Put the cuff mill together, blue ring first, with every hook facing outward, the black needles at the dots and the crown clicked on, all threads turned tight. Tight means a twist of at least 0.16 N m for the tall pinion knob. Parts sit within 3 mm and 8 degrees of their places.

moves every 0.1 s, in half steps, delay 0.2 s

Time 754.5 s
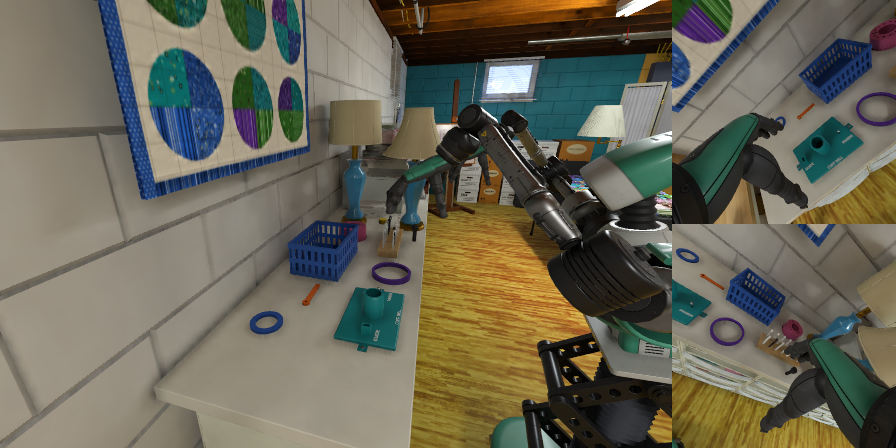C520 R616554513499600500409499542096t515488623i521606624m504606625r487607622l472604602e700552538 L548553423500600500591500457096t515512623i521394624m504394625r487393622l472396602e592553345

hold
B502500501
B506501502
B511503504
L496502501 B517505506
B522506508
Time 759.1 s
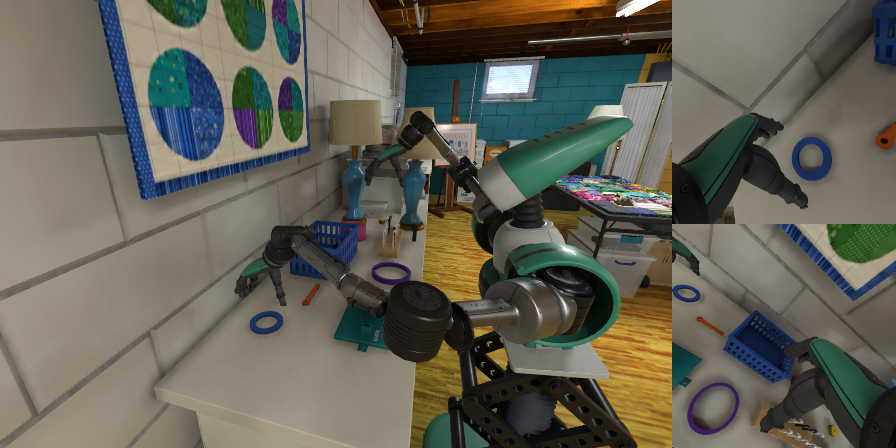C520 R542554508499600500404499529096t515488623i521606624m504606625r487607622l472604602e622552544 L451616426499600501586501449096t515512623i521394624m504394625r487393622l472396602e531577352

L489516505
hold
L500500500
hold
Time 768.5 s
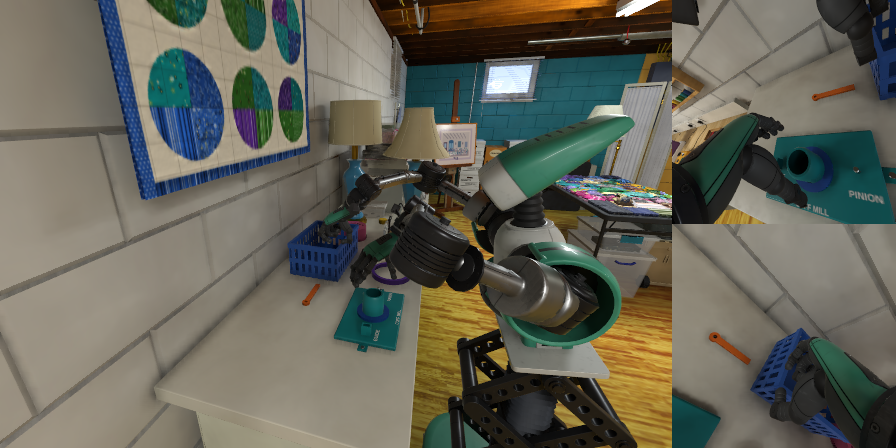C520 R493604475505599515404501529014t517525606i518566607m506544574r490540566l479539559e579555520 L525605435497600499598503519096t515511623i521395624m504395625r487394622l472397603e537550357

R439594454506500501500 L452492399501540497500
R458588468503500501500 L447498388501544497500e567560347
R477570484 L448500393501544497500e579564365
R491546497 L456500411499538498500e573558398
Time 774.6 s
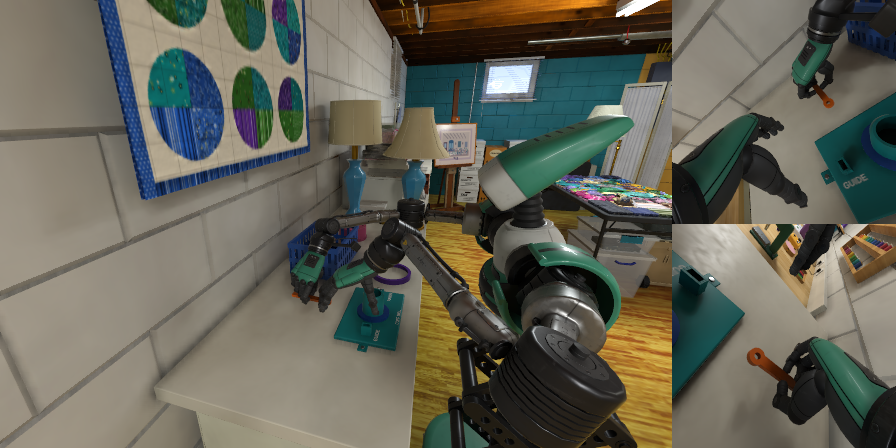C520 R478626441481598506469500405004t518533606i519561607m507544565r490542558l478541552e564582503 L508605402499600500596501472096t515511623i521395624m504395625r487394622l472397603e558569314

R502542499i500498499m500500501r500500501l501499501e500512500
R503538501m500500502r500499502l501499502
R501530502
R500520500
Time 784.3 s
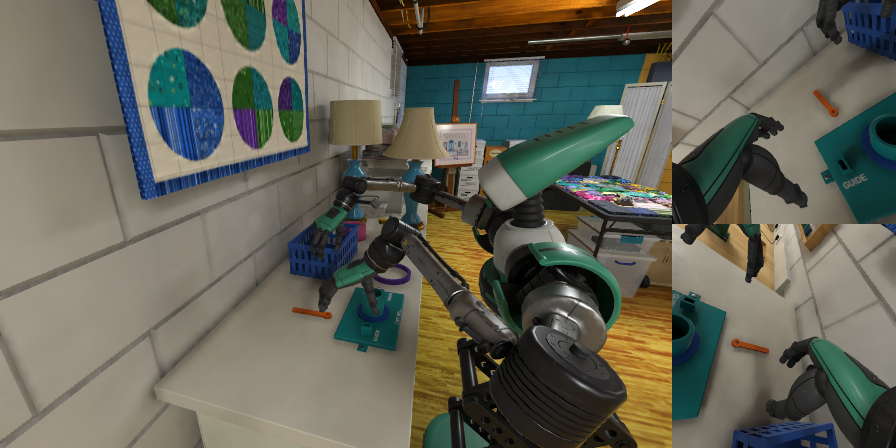C520 R496594472488599507426496433058t515510625i523583626m506584625r490540566l479539560e588564533 L508605402499600500596501472096t515511623i521395624m504395625r487394622l472397603e558569313

R547492631503544508500t500499500r500500501e594500552
R545500629504544509500
R545504629506544508500
R543504629506542508500l500501500
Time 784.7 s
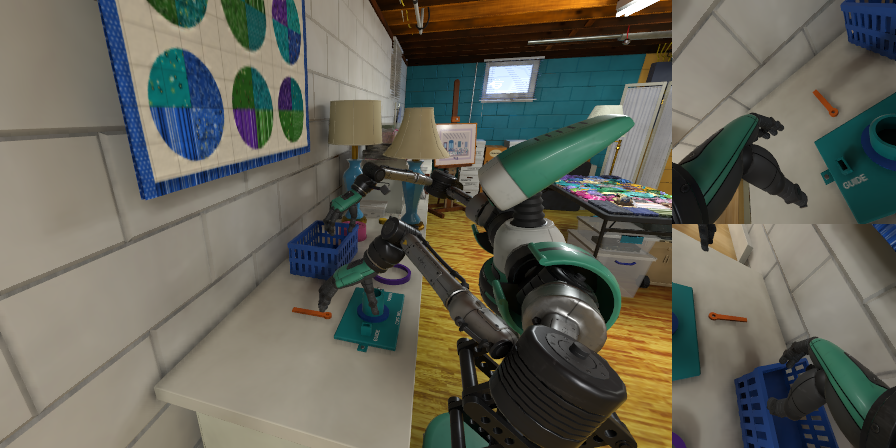C520 R507590502485598512407491464056t515511625i523582626m507583625r490540566l479539560e608565545 L508605402499600500596501472096t515511623i521395624m504395625r487394622l472397603e558569314

R543504629506542508500
R544504630507542507500
R543506629508542504500
R543512626507542503500
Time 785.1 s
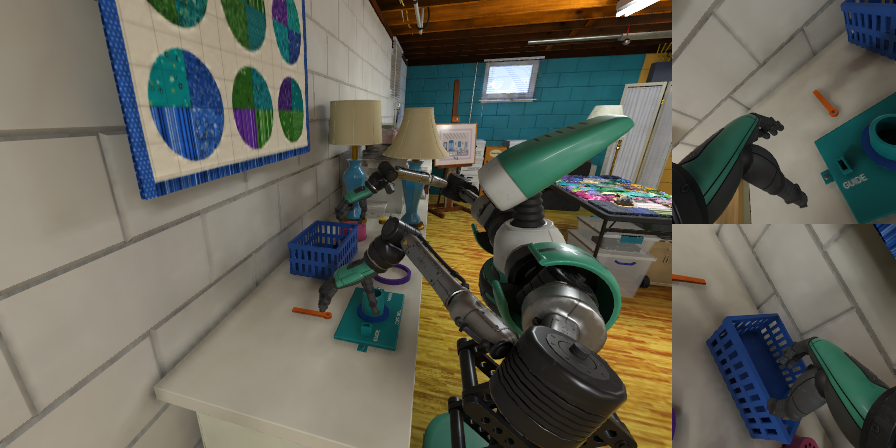C520 R515591526484597519402486490057t515511625i523582626m507583625r490540567l478539560e624571550 L508605402499600500596501472096t515511623i521395624m504395625r487394622l472397603e558569314

R541518627506542501500
R541526627504540499500
R539532626504538499500
R538536622502534499500
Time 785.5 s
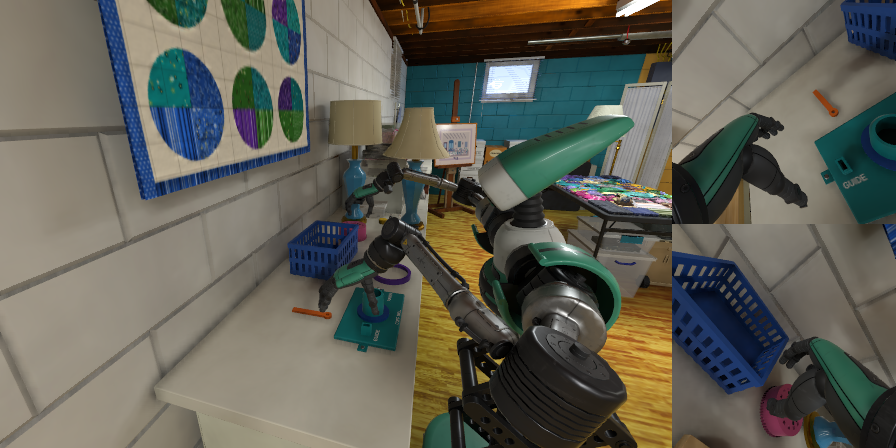C520 R525594553489596527403484520057t515511625i523582626m507583625r490540567l478539560e634575551 L508605402499600500596501472096t515511623i521395624m504395625r487394622l472397603e558569314

R537538618501534497500
R536538616501534497500
R536538616501534497500
R540538614501532497500e504500502
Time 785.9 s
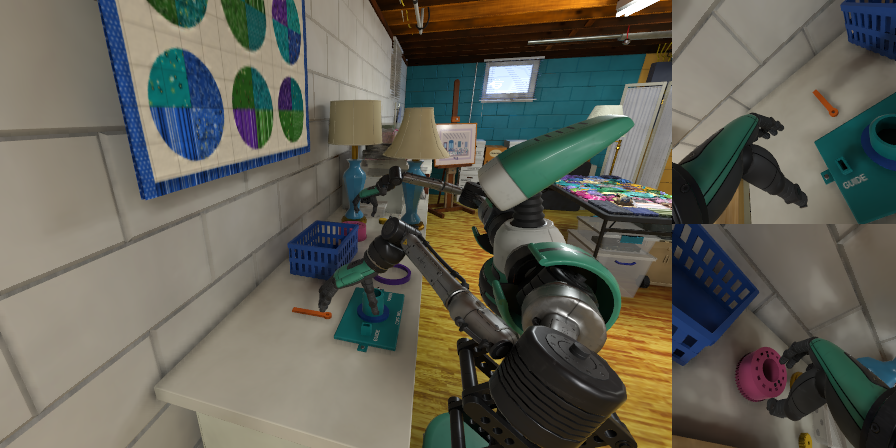C520 R534603582499596529413485546057t515511625i523582626m507583625r490540567l478539560e639578551 L508605402499600500596501472096t515511623i521395624m504395625r487394622l472397603e558569314

R544536613501532497500e501498502
R548532612502534499500e497500502
R551534608503534498500e491504501
R547528599503530498500e489500502
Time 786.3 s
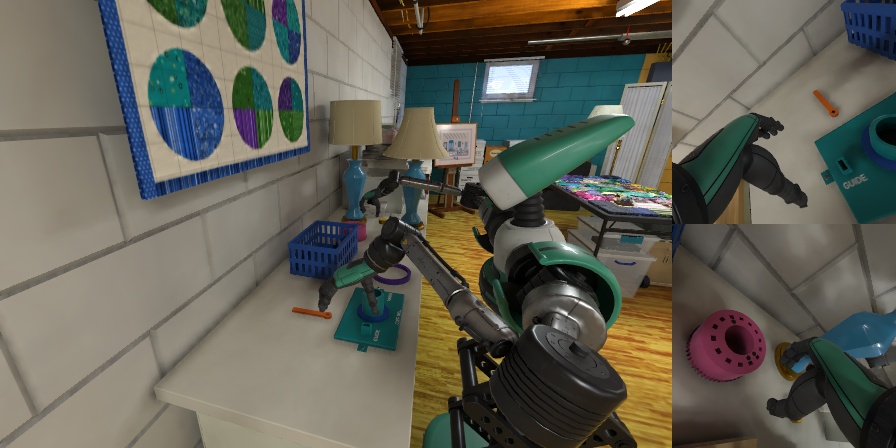C520 R543610603507596528424487564057t515511625i523582626m507583625r490540567l478539560e639578551 L508605402499600500596501472096t515511623i521395624m504395625r487394622l472397603e558569314

R544522589503528498500
R541518576503524498500
R539518568503522498500
R534516559504518499500
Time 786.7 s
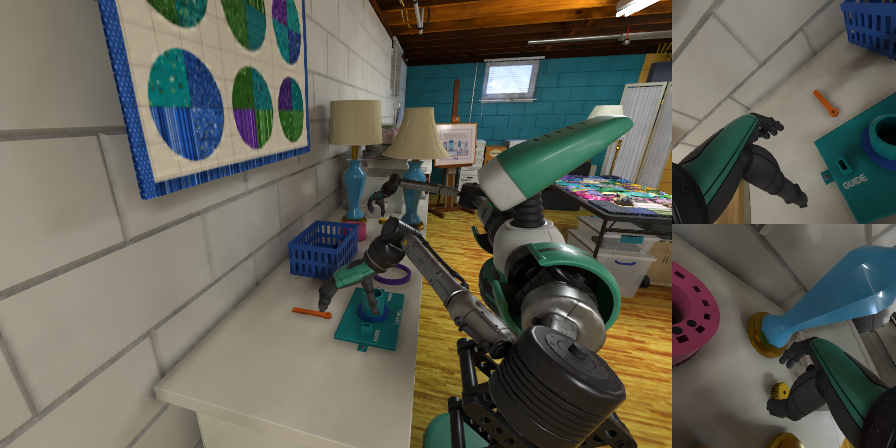C520 R554617625515595526441487580057t515511625i523582626m507583625r490540567l478539560e635578551 L508605402499600500596501472096t515511623i521395624m504395625r487394622l472397603e558569314

R527512549504514499500
R518508534502510499500
R510504518502506499500
hold
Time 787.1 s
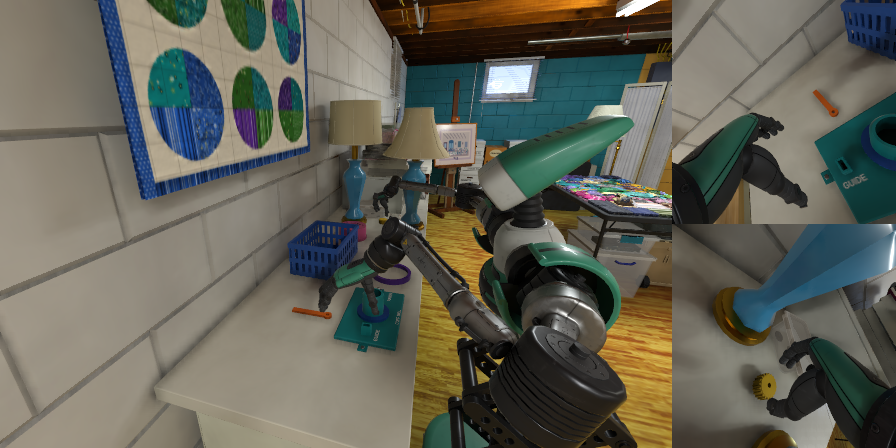C520 R560619635519595526450486585057t515511625i523582626m507583625r490540567l478539560e632578551 L508605402499600500596501472096t515511623i521395624m504395625r487394622l472397603e558569314

hold
hold
hold
hold
